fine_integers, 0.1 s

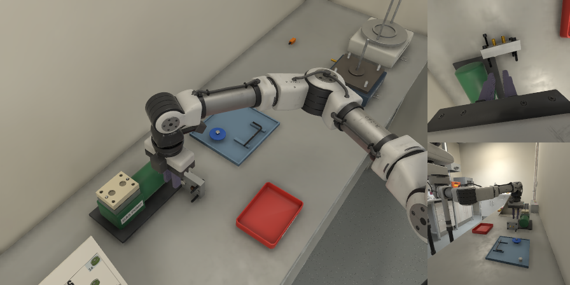R 768 109 80, -1 0 -100, -100 7 1, 18. Base. Camera 379 533 866, 36 -55 -75, -82 -57 3
76782,10917,8018,21304,-22916,-116,1824,0,0,0

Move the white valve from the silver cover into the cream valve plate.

76914,11256,4854,21321,-22950,-110,1824,5,-10,-3
